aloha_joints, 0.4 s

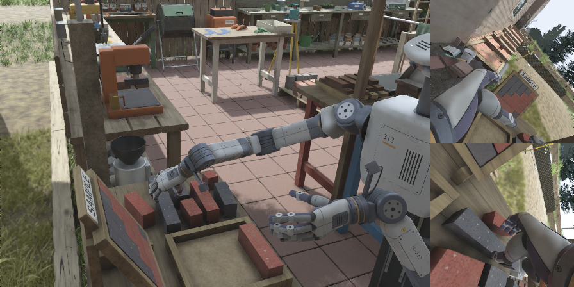R joints 34 51 -26 84 21 -73 18, 611 -523 107, -9 -40 -91, 98 -22 0, 58, tips 15 10 124, 21 83 125, 4 84 126, -12 84 122, -28 86 109. L joints 34 15 -31 127 11 -67 109, 562 -4 378, 43 -89 -16, -90 -44 3, 96, tips 15 12 123, 21 -106 124, 4 -106 125, -13 -107 122, -28 -104 102. Torso joints 781. Base. Camera 1086 492 887, -49 -74 -45, -84 54 4
[0.598, 0.265, -0.539, 2.222, 0.195, -1.170, 1.901, 1.00, 0.015, 0.012, 0.123, 0.021, -0.106, 0.124, 0.004, -0.106, 0.125, -0.013, -0.107, 0.122, -0.028, -0.104, 0.102, 0.595, 0.882, -0.453, 1.470, 0.369, -1.283, 0.322, 0.61, 0.015, 0.010, 0.124, 0.021, 0.083, 0.125, 0.004, 0.084, 0.126, -0.012, 0.084, 0.122, -0.028, 0.086, 0.109, 0.781, 0.000, 0.000, 0.000]

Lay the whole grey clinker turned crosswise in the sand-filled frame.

[0.598, 0.265, -0.539, 2.221, 0.195, -1.170, 1.901, 1.00, 0.015, 0.012, 0.123, 0.021, -0.106, 0.124, 0.004, -0.106, 0.125, -0.013, -0.107, 0.122, -0.028, -0.104, 0.102, 0.555, 0.866, -0.459, 1.449, 0.341, -1.234, 0.347, 0.61, 0.015, 0.011, 0.124, 0.021, 0.083, 0.125, 0.004, 0.083, 0.126, -0.012, 0.083, 0.122, -0.028, 0.086, 0.109, 0.781, 0.000, 0.000, 0.000]
